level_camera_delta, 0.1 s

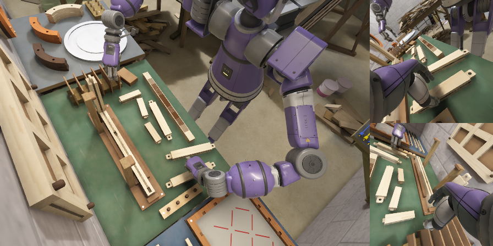R -203 745 674, -1 100 0, -8 0 -100, 46, tips 15 16 124, 24 77 125, 6 77 125, -10 40 66. L 173 858 268, 0 100 -1, 45 0 -89, 47, tips 15 -16 124, 23 -78 125, 6 -79 125, -10 -41 66. Base. Camera 927, 13 85 50, 99 -15 0

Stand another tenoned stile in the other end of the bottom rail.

R499500502501500498499t500500500i500500500m500500500r500500499 L500500500500500500501t500500500i500500500m500500499r500500500
